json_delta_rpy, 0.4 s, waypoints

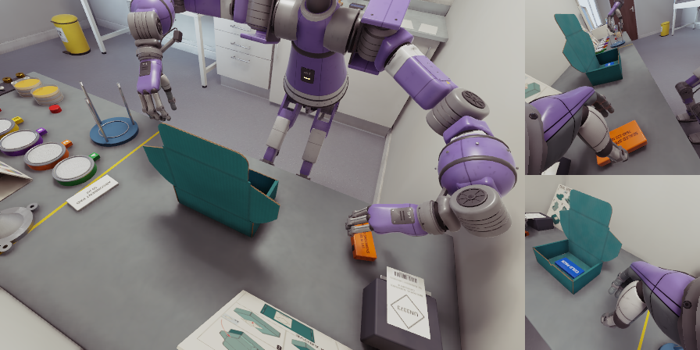R 490 -274 957, -8 28 -96, 96 29 0, 39, tips 15 20 125, 21 74 125, 4 75 125, -12 74 121. L 525 349 870, -24 -8 -97, -33 94 0, 72, tips 15 -3 125, 21 -91 125, 4 -90 125, -13 -91 122. Base. Camera 937 214 1378, -63 -24 -74, -44 90 8

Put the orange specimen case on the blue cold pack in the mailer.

{"right": {"position": {"x": 0.0, "y": 0.1, "z": -0.1}, "thumb": {"thumb_x": 0.1, "thumb_y": -0.2, "thumb_z": 0.0}, "index": {"index_x": 0.0, "index_y": 0.1, "index_z": 0.0}, "middle": {"middle_x": 0.0, "middle_y": 0.1, "middle_z": 0.0}, "ring": {"ring_x": 0.0, "ring_y": 0.1, "ring_z": 0.0}}, "left": {"position": {"x": 0.6, "y": 2.0, "z": -52.1}, "rotation": {"roll": 0.1, "pitch": 0.0, "yaw": 0.0}, "thumb": {"thumb_x": 0.0, "thumb_y": -0.2, "thumb_z": 0.0}, "index": {"index_x": 0.0, "index_y": 0.2, "index_z": 0.0}, "middle": {"middle_x": 0.0, "middle_y": -0.2, "middle_z": 0.0}, "ring": {"ring_x": 0.0, "ring_y": -0.2, "ring_z": 0.0}}}
